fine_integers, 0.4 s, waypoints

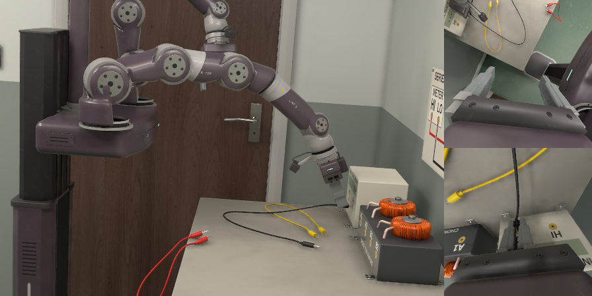R 668 1 58, 41 0 -91, -2 100 -1, 11. L 314 148 330, 15 -32 -93, -96 -29 -5, 94. Base. Camera 423 -1832 560, -5 98 -20, 100 6 6
66790,53,5791,-232,27166,-59,1075,31440,14820,33006,23466,-17515,4705,9400,0,0,0

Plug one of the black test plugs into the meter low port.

67632,45,5812,-209,27052,-46,0,31531,14811,32974,23469,-17514,4671,9400,20,5,2
